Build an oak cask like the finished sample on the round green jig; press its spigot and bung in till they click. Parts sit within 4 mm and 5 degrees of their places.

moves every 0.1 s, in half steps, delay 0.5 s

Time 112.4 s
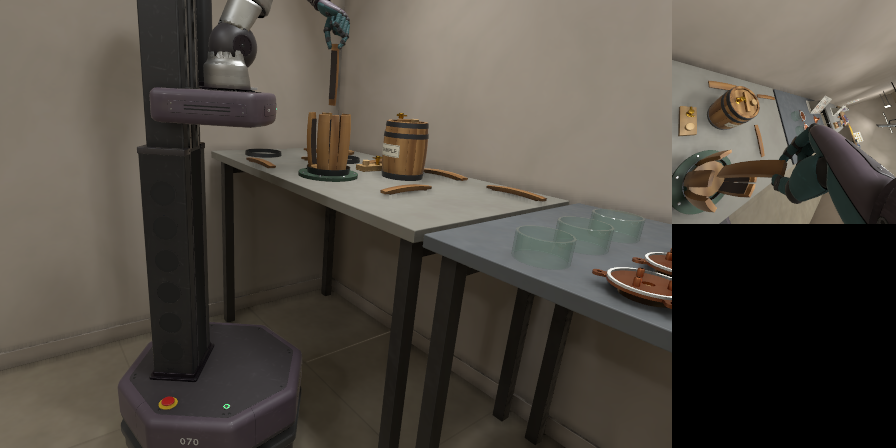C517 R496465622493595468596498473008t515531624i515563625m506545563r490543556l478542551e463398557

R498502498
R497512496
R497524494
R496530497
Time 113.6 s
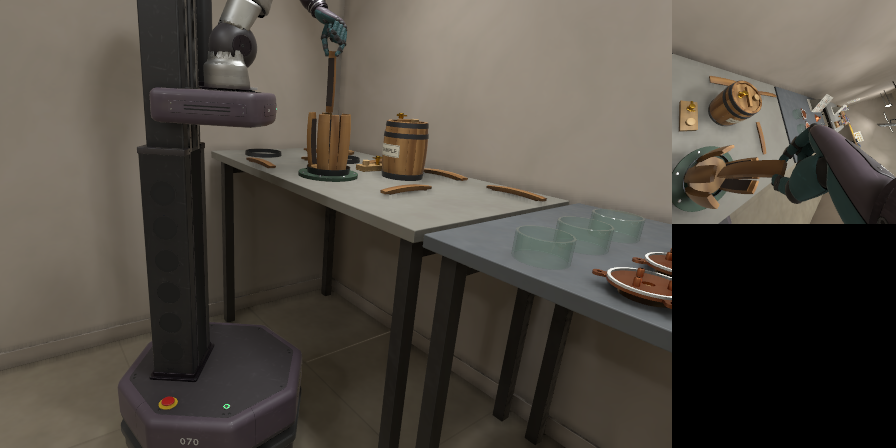C517 R494471621493594468596498473008t515531624i515563625m506545563r490543556l478542551e464398557

R504454499
R520466519
R537482541498500500500
R547500555
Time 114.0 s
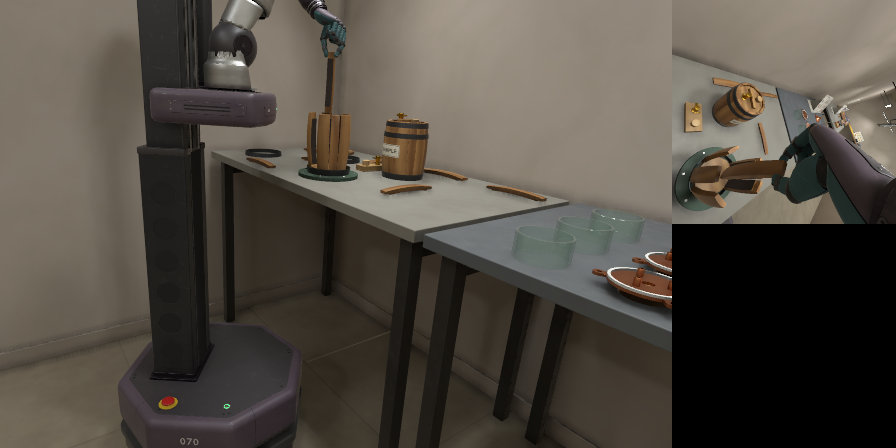C517 R494471625493594468596498473008t515531624i515563625m506545563r490543556l478542551e465399560

R545514556
R530542536500500500500
R514572516
R502598502500500500500
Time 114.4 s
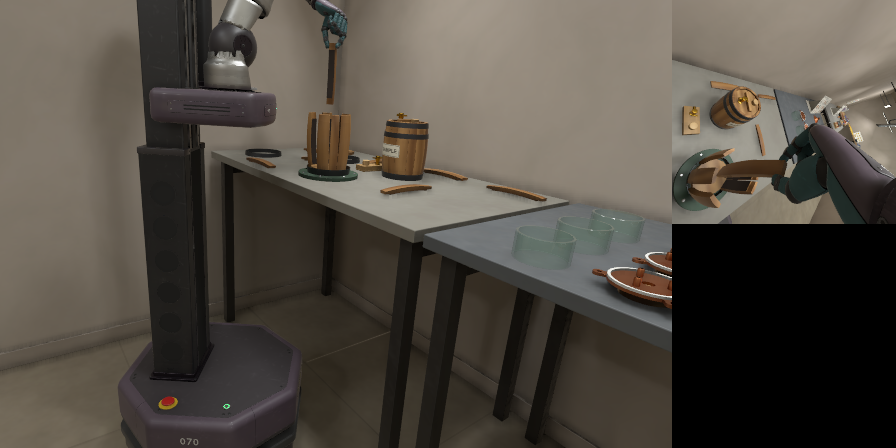C517 R495463625493595468596498473008t515531624i515563625m506545563r490543556l478542551e464399560

R498610498
R496612497
R498608498
R498596498
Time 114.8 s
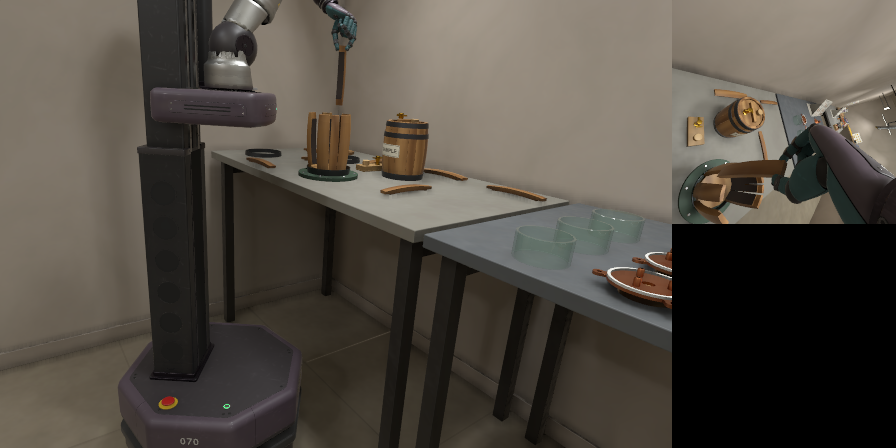C517 R503466635493594467596498472008t515531624i515563625m506545563r490543556l478542551e471406569

R496584497
R496568497
R496556497
R498542498
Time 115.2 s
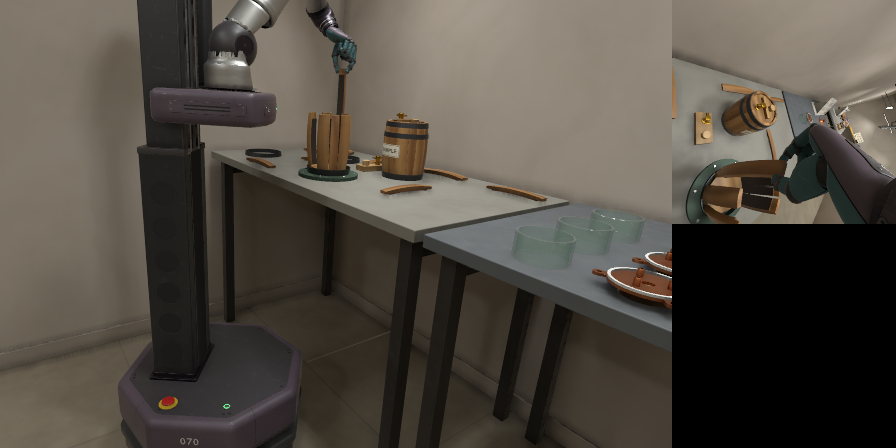C517 R504485636493594467596498472008t515531624i515563625m506545563r490543556l478542551e475410573

R498530498
R498516498
hold
hold
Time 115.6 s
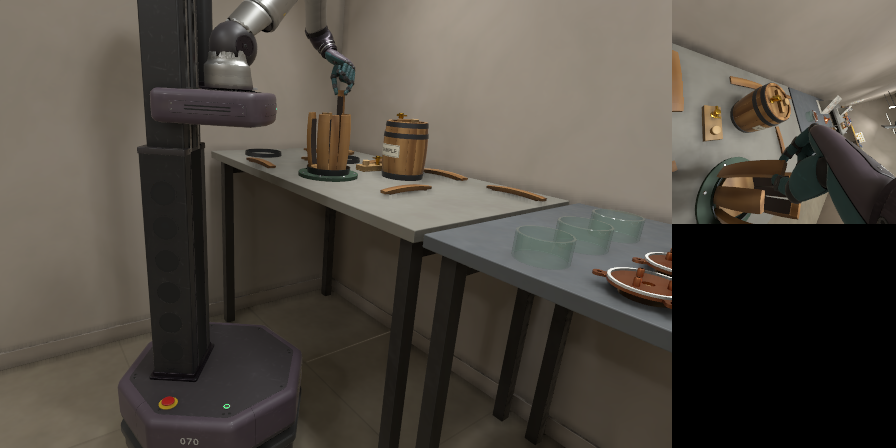C517 R504501636493594467596498472008t515531624i515563625m506545563r490543556l478542551e479415577

hold
R497488492498500500500
R494480483
R493476479496500501500
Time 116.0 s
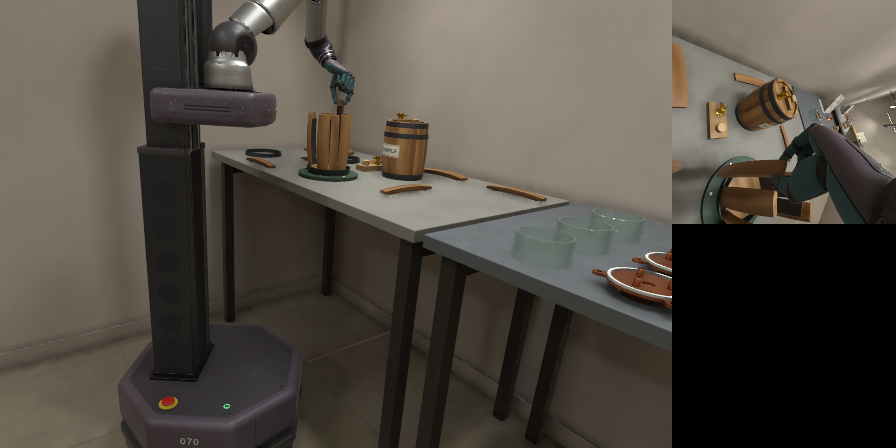C517 R504508636493594467596498472008t515531624i515563625m506545563r490543556l478542551e481418579

R493476479
R494480483496500501500
R494482485e489488492
R496486487
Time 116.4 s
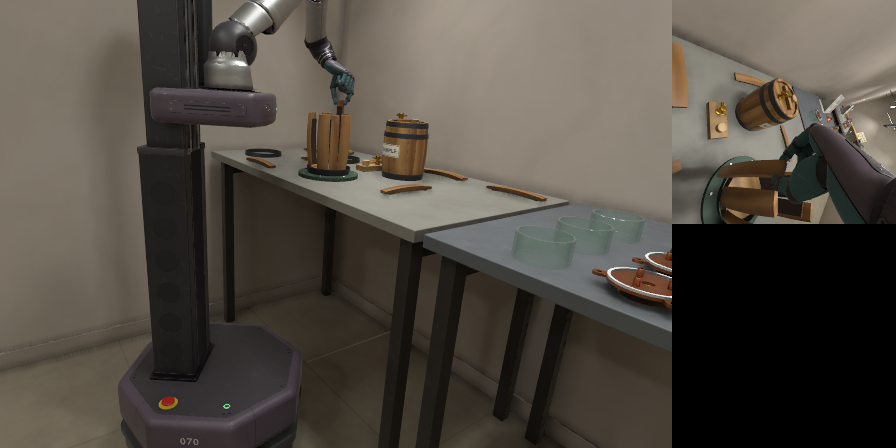C517 R504508635493594467596498472008t515531624i515563625m506545563r490543556l478542551e481418579

R495490489498500500500
R496496485
R494504481
R494514483
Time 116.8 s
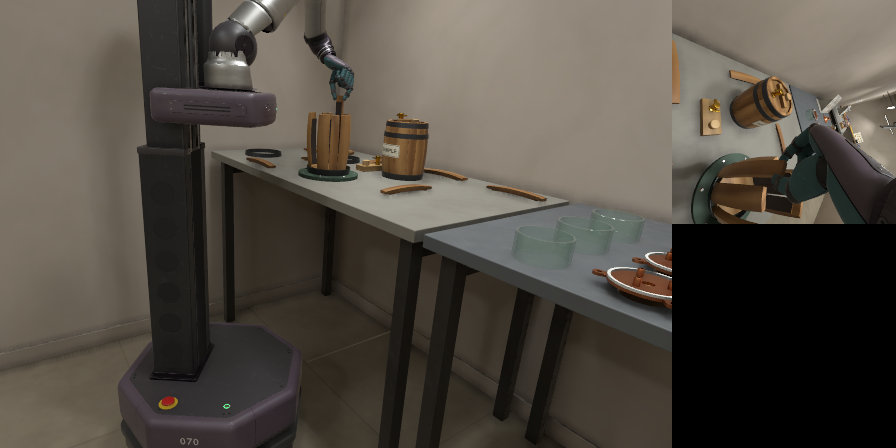C517 R503504632492593465596498473008t515531624i515563625m506545563r490543556l478542551e480415576

R496522487
R497526494
R497526494
R497520496
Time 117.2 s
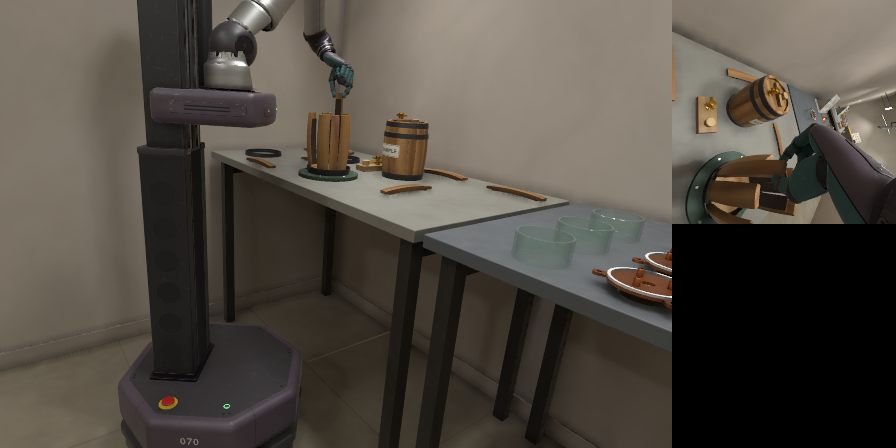C517 R502502630492593463596498473008t515531624i515563625m506545563r490543556l478542551e478413575

R497516496
R499512496
R498508498
hold
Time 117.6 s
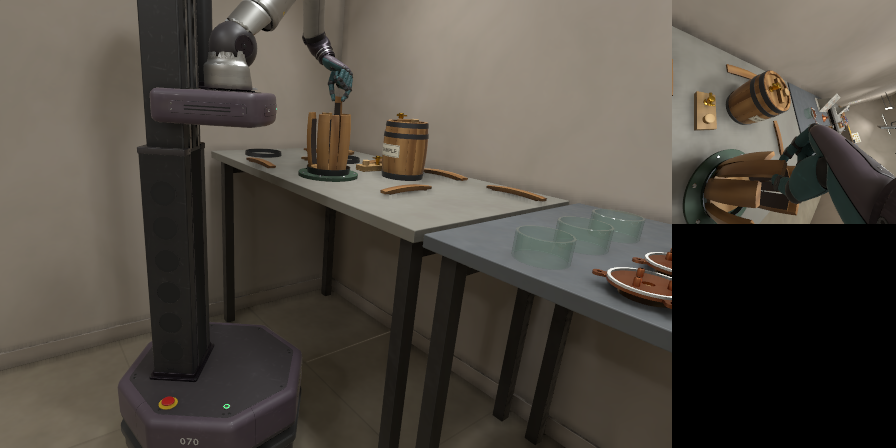C517 R502506628492593463596498473008t515531624i515563625m506545563r490543556l478542551e479414575

R496500497
hold
hold
hold
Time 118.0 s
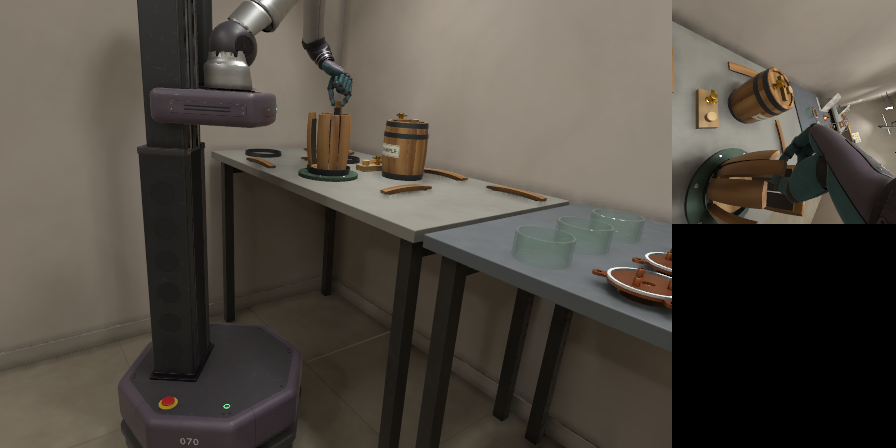C517 R501509627492593463596497473008t515531624i515563625m506545563r490543556l478542551e480415576

R495496489504498499500
R492494483508498497500
R492496481510498497500
R494500485510500497500
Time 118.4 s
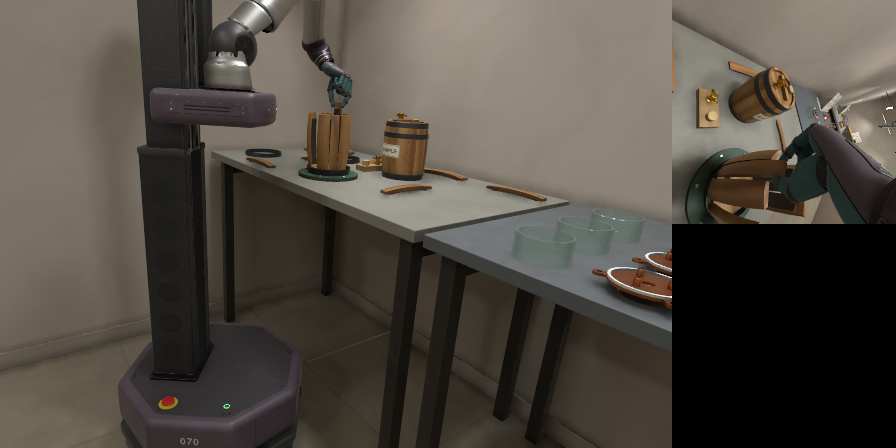C517 R501510627492593463596498473008t515531624i515563625m506545563r490543556l478542551e480415576

R496504487
R496504487506500499500
R495504489504500499500
R497506492
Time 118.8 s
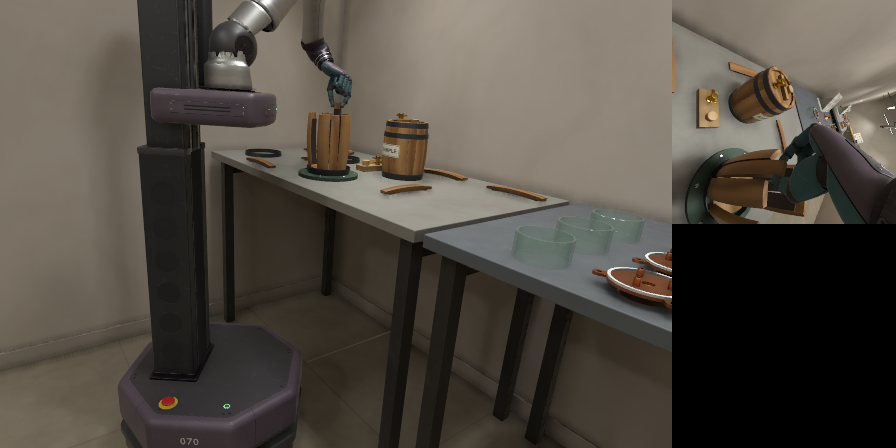C517 R501510626493593465596497473008t515531624i515563625m506545563r490543556l478542551e480413574

R497510496
R499516496
R498512498
hold
